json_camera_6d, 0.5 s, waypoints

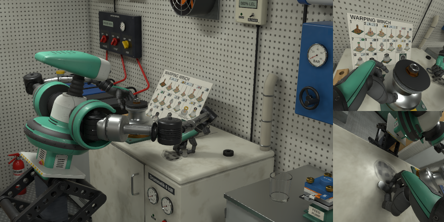R 83 197 2079, 0 89 45, -100 1 -1, 8, tips 18 30 107, 18 63 108, 6 43 68, -10 40 60, -21 40 55. L -190 -26 2332, 39 84 -37, -82 14 -55, 44, tips 15 -6 124, 15 -87 125, 7 -43 74, -10 -40 66, -21 -39 60. Base. Camera 1595, 0 -96 -29
{"right": {"position": [0.083, 0.197, 2.079], "rotation": [0.014, 0.453, -0.891, -1.000, 0.009, -0.011], "gripper": 0.008, "thumb": [0.018, 0.030, 0.107], "index": [0.018, 0.063, 0.108], "middle": [0.006, 0.043, 0.068], "ring": [-0.010, 0.040, 0.060], "little": [-0.021, 0.040, 0.055]}, "left": {"position": [-0.190, -0.026, 2.332], "rotation": [0.409, -0.523, -0.748, -0.823, 0.142, -0.550], "gripper": 0.044, "thumb": [0.015, -0.006, 0.124], "index": [0.015, -0.087, 0.125], "middle": [0.007, -0.043, 0.074], "ring": [-0.010, -0.040, 0.066], "little": [-0.021, -0.039, 0.060]}, "base": [0.000, 0.000, 0.000]}

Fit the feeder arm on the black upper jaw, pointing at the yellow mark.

{"right": {"position": [0.080, 0.185, 2.079], "rotation": [0.010, 0.452, -0.892, -1.000, 0.007, -0.007], "gripper": 0.000, "thumb": [0.020, 0.051, 0.095], "index": [0.023, 0.042, 0.095], "middle": [0.006, 0.044, 0.064], "ring": [-0.009, 0.041, 0.057], "little": [-0.021, 0.041, 0.052]}, "left": {"position": [-0.189, -0.025, 2.332], "rotation": [0.409, -0.523, -0.748, -0.823, 0.142, -0.550], "gripper": 0.044, "thumb": [0.015, -0.006, 0.124], "index": [0.015, -0.087, 0.125], "middle": [0.007, -0.043, 0.074], "ring": [-0.010, -0.040, 0.065], "little": [-0.021, -0.039, 0.059]}, "base": [0.000, 0.000, 0.000]}
